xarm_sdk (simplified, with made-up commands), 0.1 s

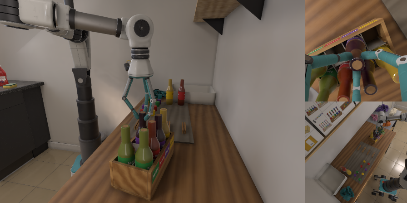R 351 -645 193, 2 1 -100, 100 6 2, 20, tips 0 -15 198, 14 9 199, -15 10 199. Base. Camera 301 -1200 427, 15 94 -30, 99 -15 1
arm.set_servo_cartesian([350.7, -645.5, 193.5, 178.8, -0.5, 93.3])
arm.set_gripper_position(99)
arm.move_thumb(0.0, -14.7, 198.3)
arm.move_index(14.2, 8.8, 199.3)
arm.move_middle(-15.3, 9.9, 198.7)
base.move(0.0, 0.0, 0.0)

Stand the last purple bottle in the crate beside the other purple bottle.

arm.set_servo_cartesian([350.7, -645.3, 192.9, 178.8, -0.5, 93.3])
arm.set_gripper_position(10)
arm.move_thumb(0.0, -2.7, 194.3)
arm.move_index(-4.8, -1.2, 192.3)
arm.move_middle(2.7, -0.1, 191.7)
base.move(0.0, -0.1, 0.0)
